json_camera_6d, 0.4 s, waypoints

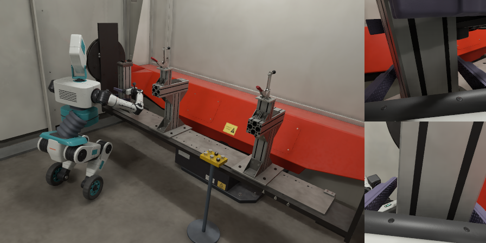R -605 -333 2658, -83 -29 48, 55 -30 78, 128. L -536 -240 2689, 94 -10 33, 34 41 -85, 128. Base. Camera 1043, 7 -91 -41
{"right": {"position": [-0.605, -0.333, 2.658], "rotation": [0.077, -0.909, -0.411, 0.553, -0.304, 0.776], "gripper": 0.128}, "left": {"position": [-0.536, -0.240, 2.689], "rotation": [0.050, -0.909, -0.414, 0.338, 0.405, -0.850], "gripper": 0.128}, "base": [0.000, 0.000, 0.000]}

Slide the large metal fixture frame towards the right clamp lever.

{"right": {"position": [-0.624, -0.336, 2.634], "rotation": [0.070, -0.892, -0.446, 0.511, -0.352, 0.784], "gripper": 0.128}, "left": {"position": [-0.527, -0.235, 2.653], "rotation": [0.044, -0.892, -0.451, 0.287, 0.444, -0.849], "gripper": 0.128}, "base": [0.000, 0.000, 0.000]}
